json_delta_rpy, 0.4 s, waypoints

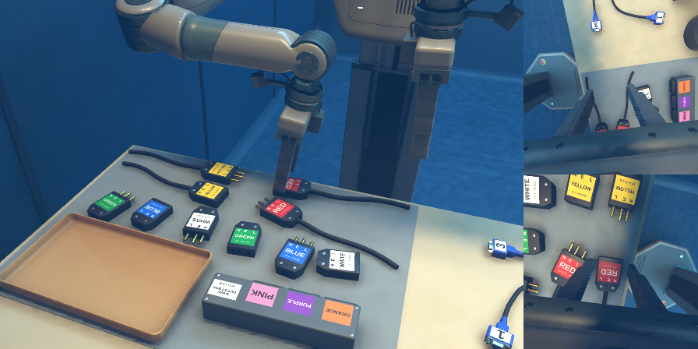R 468 -102 37, 2 -16 -99, -99 -13 0, 64. L 515 144 209, 0 6 -100, 100 9 0, 64. Base. Camera 1201 186 588, -74 -34 -57, -42 91 0

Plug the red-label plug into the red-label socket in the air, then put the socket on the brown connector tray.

{"right": {"position": {"x": 0.2, "y": 0.3, "z": -21.3}, "rotation": {"roll": 0.2, "pitch": -0.2, "yaw": -0.2}}, "left": {"position": {"x": -0.6, "y": -0.5, "z": 0.0}}}
